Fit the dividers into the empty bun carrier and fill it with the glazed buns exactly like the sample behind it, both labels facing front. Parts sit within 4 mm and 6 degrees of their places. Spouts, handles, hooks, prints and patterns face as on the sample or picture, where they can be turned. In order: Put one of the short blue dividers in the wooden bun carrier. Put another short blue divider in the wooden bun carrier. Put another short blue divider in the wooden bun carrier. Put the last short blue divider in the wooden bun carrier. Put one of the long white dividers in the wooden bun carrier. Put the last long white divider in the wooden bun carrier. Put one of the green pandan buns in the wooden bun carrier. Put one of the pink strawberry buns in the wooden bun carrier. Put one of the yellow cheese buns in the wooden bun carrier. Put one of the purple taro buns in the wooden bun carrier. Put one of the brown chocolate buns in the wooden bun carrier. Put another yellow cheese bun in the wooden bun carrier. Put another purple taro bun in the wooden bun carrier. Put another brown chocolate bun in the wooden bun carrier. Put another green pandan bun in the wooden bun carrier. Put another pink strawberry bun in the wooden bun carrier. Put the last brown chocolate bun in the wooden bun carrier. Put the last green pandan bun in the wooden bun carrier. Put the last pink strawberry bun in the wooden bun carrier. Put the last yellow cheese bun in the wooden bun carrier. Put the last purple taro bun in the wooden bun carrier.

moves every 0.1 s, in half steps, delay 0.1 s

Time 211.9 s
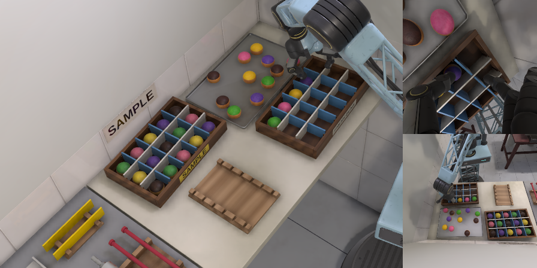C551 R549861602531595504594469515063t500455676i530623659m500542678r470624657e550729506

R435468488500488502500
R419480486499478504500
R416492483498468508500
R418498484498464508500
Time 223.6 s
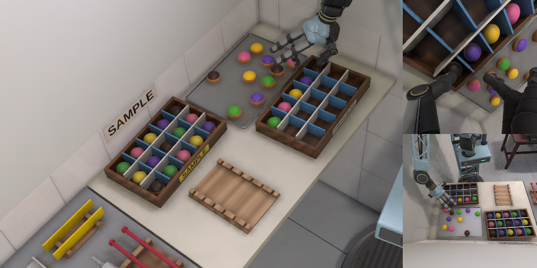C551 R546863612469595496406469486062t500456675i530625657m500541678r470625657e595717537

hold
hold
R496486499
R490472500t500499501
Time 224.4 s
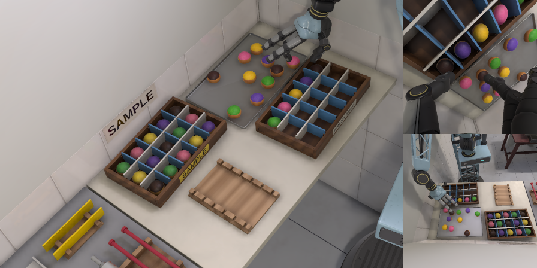C551 R535856612473596494406472481064t500455676i530625657m500542678r470625657e589718534

R391498503505484485500
R389500502505484485500
R390502504505484487500
R397508504505484487500
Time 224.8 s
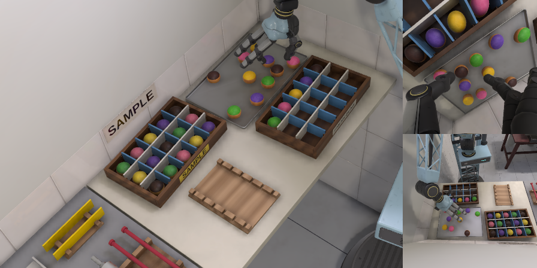C551 R512855613485599495406484469064t500455676i530625657m500542678r470625657e573725536

R411526503505486489500e427546506
R430542501504490493500
R463544502503494497500
R487534501
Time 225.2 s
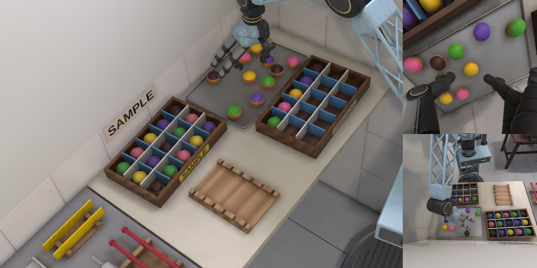C551 R495862613493600496409492460064t500455676i530625657m500542678r470625657e560734538

R500516500
hold
hold
hold
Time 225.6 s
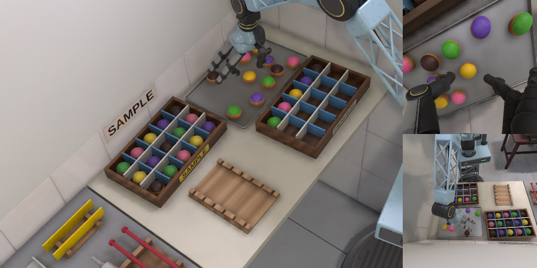C551 R494865613493600497409492460064t500455676i530625657m500542678r470625657e559735538

hold
R502510500t500504499m500497500
R502520500t500505499m500495500
R502530500t500505499
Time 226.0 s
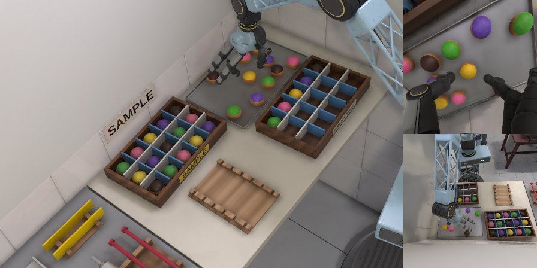C551 R495867613493600497409492460060t500457676i530625657m500540678r470625657e559736539

R502534500t500505500m500495500
R502530500t500505500m500495500
R500522500m500495500
R500512500t500505500m500495500
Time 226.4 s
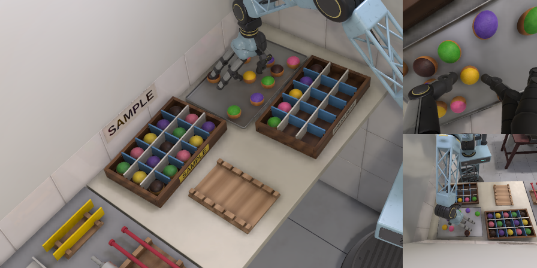C551 R495873614493600497409492460049t500462676i530625657m500534678r470625657e558738541

Rt500505500m500495500
Rm500495500
Rt500505500m500495500
Rt500501500i500499501m500497499r500499501
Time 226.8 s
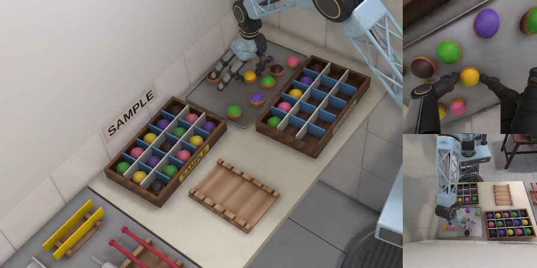C551 R495874614493600497409492460042t500465676i530625657m500531678r470625657e558738541

R500496498t500502500i500494505m500496499r500494505
R500488498t500503499i500493506m500494498r500493506
R500476500t500504499i500493506m500495499r500493506
R500460502i500493506r500493506
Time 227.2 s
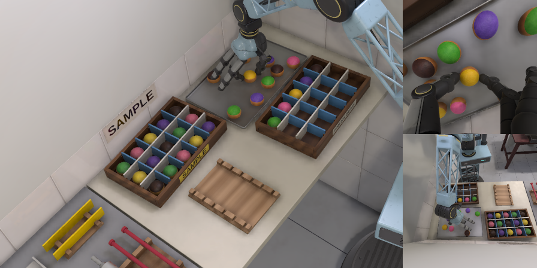C551 R495871613493600497409492460041t500466676i530619662m500530678r470619662e558737540

R500450500r500493505
R500456500i500498502r500495503
R500472500i500501499
R500488500r500498501
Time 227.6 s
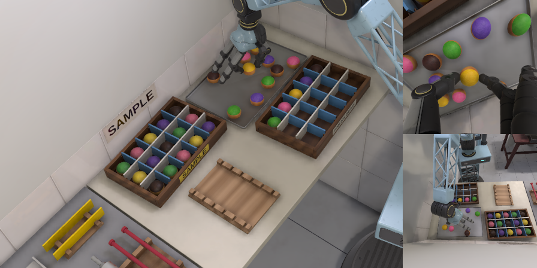C551 R495863614493600497409492460040t500466676i530614666m500529678r470612667e561734538

hold
hold
hold
hold
R500484500
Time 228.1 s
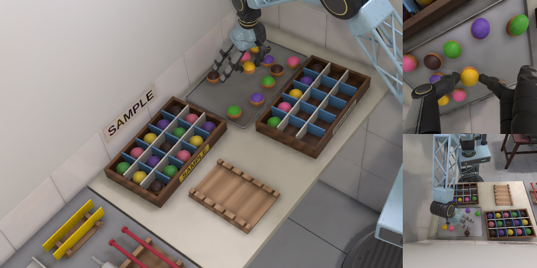C551 R495862613493600497409492460039t500467676i530613667m500529678r470611667e561734538

R503470495500502500500
R514460472500504500500
R526464446500508500500e523458450
R535474424500510498500
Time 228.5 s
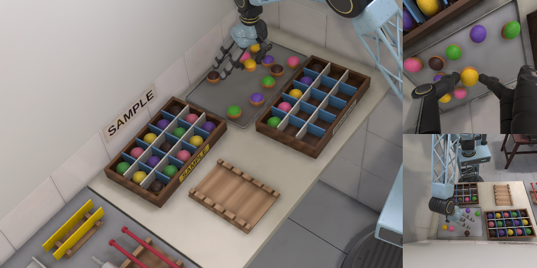C551 R498855608492600497407492463039t500467676i530613667m500529678r470611667e565728532

R540488411500510498500
R543496407500512498500
R543498407500512498500
R541498407498512498500
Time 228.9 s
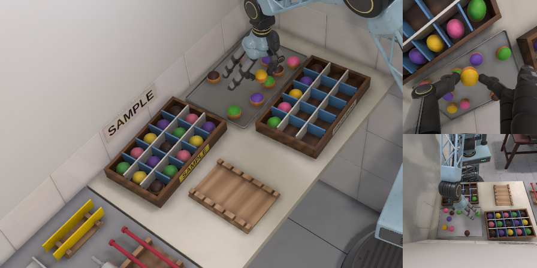C551 R507854589493600499405493471039t500467676i530613667m500529678r470611667e573718518

R543500407498512498500
R545500408498510498500
R543500407498510498500
R543500407498512498500
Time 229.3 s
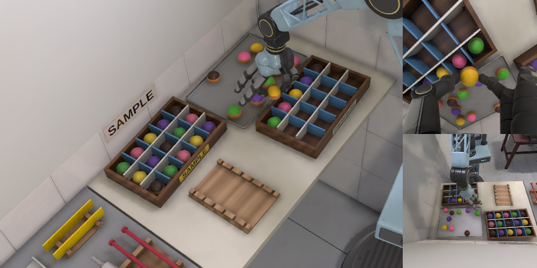C551 R516854569494600499402494479038t500467676i530613667m500529678r470611667e583710507

R543502409498512498500
R539508416
R532516429
R523520452
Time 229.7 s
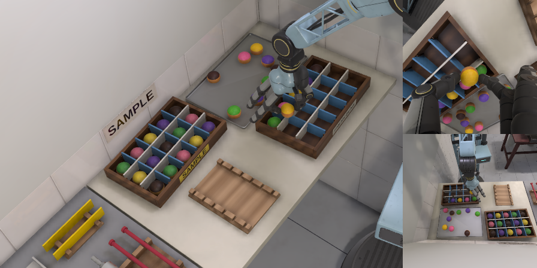C551 R525856551494600499401494484038t500467676i530613667m500529678r470611667e592706499

R511518476
R504512491
R500506498
R500500500500502500500
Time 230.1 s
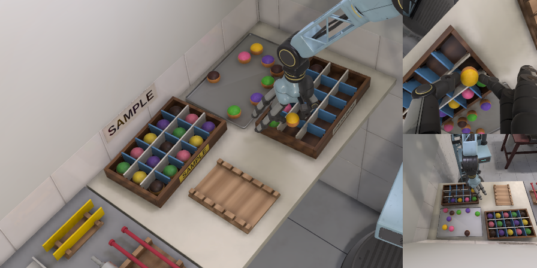C551 R526859547495600499401495484038t500467676i530613667m500529678r470611667e592706498

hold
hold
R500514500i500503498
R498526498t500501500i500501499m500499500
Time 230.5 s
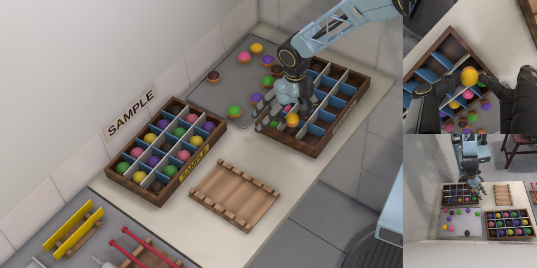C551 R526859547495600499401494485038t500467676i530613667m500529678r470611667e592706499

R498524498t500499500i500500501m500501500
R498514500i500499501
R500506500t500498500m500501500
R498500500m500501500
